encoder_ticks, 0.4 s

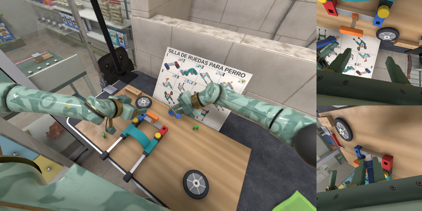R joints 78 6 -98 58 -71 54 23, 508 105 102, -14 69 -71, -15 -72 -67, 17. L joints 65 74 -94 136 23 -60 94, 439 255 155, 74 -18 -65, 25 97 1, 80. Torso joints 347. Base. Head 22 50. Camera 134 29 598, 59 24 -77, 38 -93 0
2938,2117,929,2711,1239,2668,2306,17,2791,2893,976,3601,2314,1361,3120,80,347,0,0,2048,2299,2619

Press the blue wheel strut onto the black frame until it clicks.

2942,2123,933,2706,1281,2702,2453,0,2791,2893,976,3601,2314,1361,3120,80,347,0,0,2048,2297,2619
